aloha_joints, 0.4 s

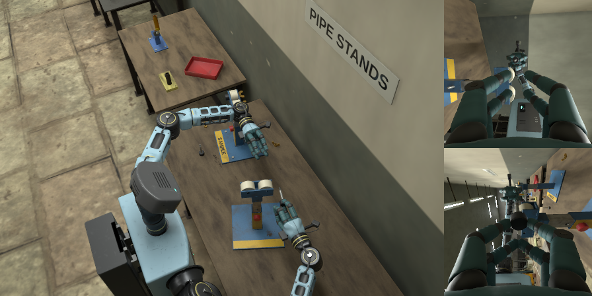R joints 46 50 -51 104 -36 46 -75, 471 -21 1083, 3 100 -2, -2 -2 -100, 22, tips 18 -17 130, 19 21 131, -19 5 126, -19 -5 126. L joints 87 60 -96 72 -1 82 -100, 518 211 1106, -7 -100 -6, -5 -6 100, 19, tips 18 17 131, 19 -18 131, -19 -18 131, -19 17 131. Torso joints 687. Base. Camera 66 -695 2375, 20 61 -77, 91 -40 -8
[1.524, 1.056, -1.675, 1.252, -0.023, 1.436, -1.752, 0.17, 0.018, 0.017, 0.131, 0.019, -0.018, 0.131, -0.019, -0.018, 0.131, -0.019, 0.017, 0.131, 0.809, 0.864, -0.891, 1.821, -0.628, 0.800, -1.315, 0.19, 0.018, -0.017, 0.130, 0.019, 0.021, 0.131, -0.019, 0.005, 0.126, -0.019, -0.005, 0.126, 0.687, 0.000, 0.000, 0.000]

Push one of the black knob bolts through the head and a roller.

[1.395, 0.805, -1.678, 1.113, -0.022, 1.599, -1.837, 0.17, 0.018, 0.018, 0.132, 0.019, -0.017, 0.132, -0.019, -0.018, 0.131, -0.019, 0.017, 0.131, 0.687, 1.019, -0.913, 2.106, -0.695, 0.568, -1.284, 0.06, 0.018, 0.012, 0.114, 0.019, -0.023, 0.101, -0.019, -0.022, 0.105, -0.019, 0.022, 0.105, 0.687, 0.000, 0.000, 0.000]
